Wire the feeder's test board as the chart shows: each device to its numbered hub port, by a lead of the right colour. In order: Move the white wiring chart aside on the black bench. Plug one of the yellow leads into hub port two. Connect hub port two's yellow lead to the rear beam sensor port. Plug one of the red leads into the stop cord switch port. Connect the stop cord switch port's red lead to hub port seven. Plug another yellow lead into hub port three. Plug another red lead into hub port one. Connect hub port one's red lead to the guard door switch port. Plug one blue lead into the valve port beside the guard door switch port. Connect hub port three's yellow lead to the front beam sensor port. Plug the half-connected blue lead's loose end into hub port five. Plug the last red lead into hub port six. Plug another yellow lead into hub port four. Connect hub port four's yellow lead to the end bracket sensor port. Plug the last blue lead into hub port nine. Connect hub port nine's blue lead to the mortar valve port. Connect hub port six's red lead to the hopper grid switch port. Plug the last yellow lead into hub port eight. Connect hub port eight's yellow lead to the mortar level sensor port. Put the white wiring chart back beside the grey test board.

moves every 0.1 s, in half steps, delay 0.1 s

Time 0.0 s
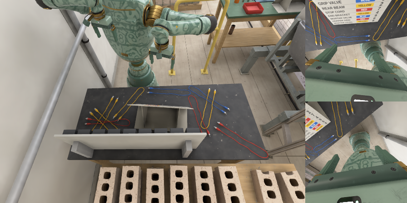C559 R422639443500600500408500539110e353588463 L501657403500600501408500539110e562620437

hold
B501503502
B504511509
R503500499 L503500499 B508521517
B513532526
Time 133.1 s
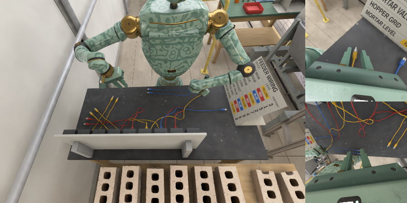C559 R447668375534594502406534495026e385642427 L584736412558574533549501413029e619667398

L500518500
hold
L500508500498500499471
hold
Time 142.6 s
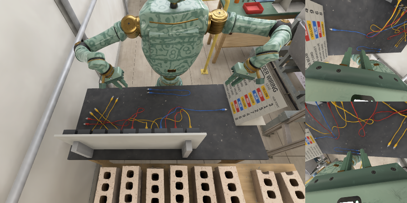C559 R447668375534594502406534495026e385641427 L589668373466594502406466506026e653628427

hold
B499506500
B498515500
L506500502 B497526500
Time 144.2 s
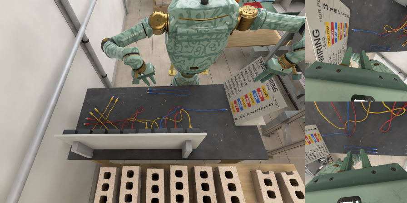C559 R486668379534594502406534495026e424641431 L628668377466594502406466506026e692628431

hold
hold
hold
hold
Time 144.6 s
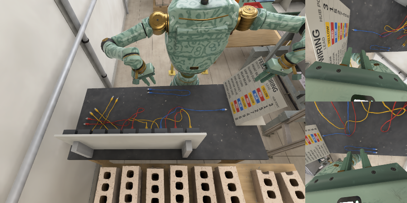C559 R486668379534594502406534495026e424641431 L628668377466594503406466506026e692628431

hold
hold
R513506499497496501506
R530514500495490502500
R555526498490484502500
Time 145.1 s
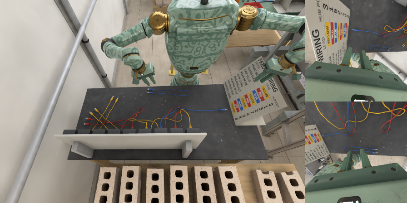C559 R487668379534594502406534494032e425642430 L628668377466594502406466506026e692628431

R576536496487478505500
R591544496484472506500
R597546497481470505500e557562440
R597546497482470501500e564568447
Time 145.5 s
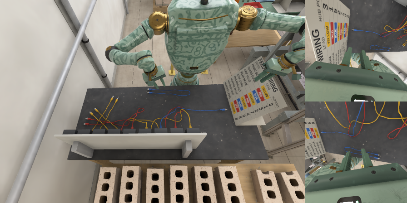C559 R501676378531595499407529477032e431650420 L628668377466594502406466506026e692628431

R597548497482470501500e571568452
R599548497480468500500e574568460
R599548497479468498500e578570471
R600548495479468498500e582572481
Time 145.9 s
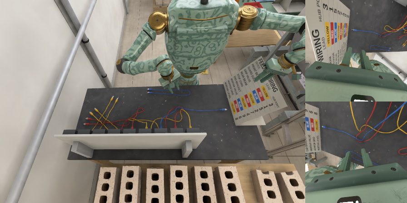C559 R519684378530595494414525456032e446663410 L628668377466594502406466506026e692628431

R600550495480468496500e587572490
R600550495481468494500e588572503
R600550495481468494500e588570514
R598548495480468491500e586562522
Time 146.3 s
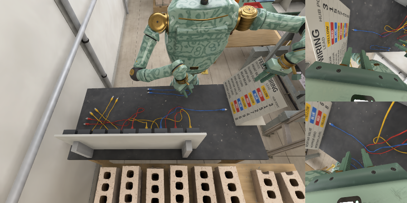C559 R543696377536593488429519432032e464678407 L628668377466594503406466506026e692628431

R597548497481466489500e582556527
R597550497482466490500e577548529
R600550495483466488500
R601550494482466486500
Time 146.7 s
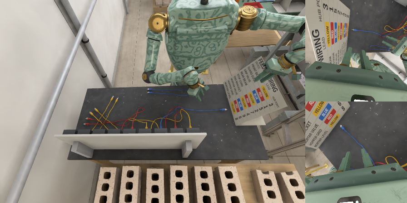C559 R564706376545588487449513415032e481690412 L628668377466594503406466506026e692628431

R598550495482466486500
R596548494485466485500
R596548494485466485500
R594548495487468484500
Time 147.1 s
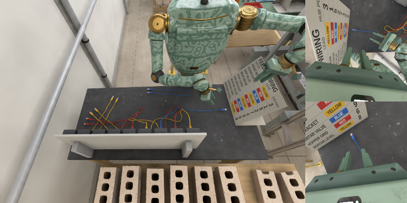C559 R583715375554583489470507405032e495693415 L628668377466594502406466506026e692628431

R585544495489470484500
R565532496492476488500
R541520496495486491500
R519512497496494494500
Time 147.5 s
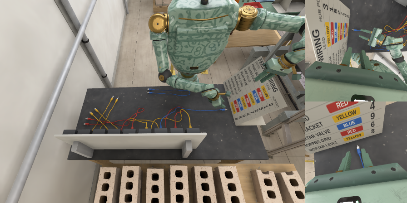C559 R602725374564576497494502400032e507692414 L628668377466594502406466506026e692628431

hold
hold
hold
hold
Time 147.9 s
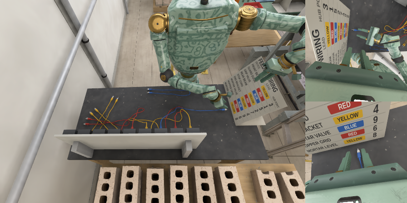C559 R606726374567574499499500400032e508692414 L628668377466594502406466506026e692628431

hold
hold
R504514500
R508530497500498500500
R512544497
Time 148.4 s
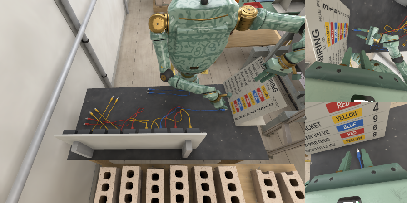C559 R606729374567574499499500400032e509692414 L628668377466594502406466506026e692628431

R511550496
R507548499
R502538501
R499528502
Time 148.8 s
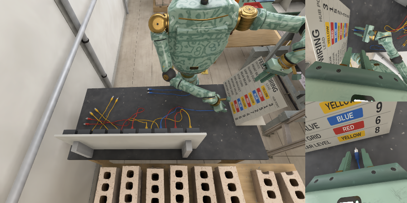C559 R608738373567574500500500400032e512692415 L628668377466594503406466506026e692628431

R497520501
R500510500
R500508500499500502497
R500508500499500502468
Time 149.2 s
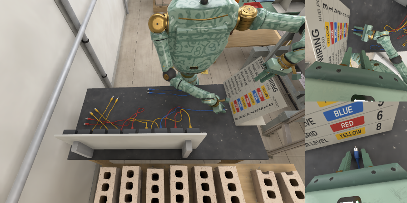C559 R608741373568574500500500400032e513692416 L627667377466594502406466506026e692628431

R499508497499500502500
hold
hold
hold
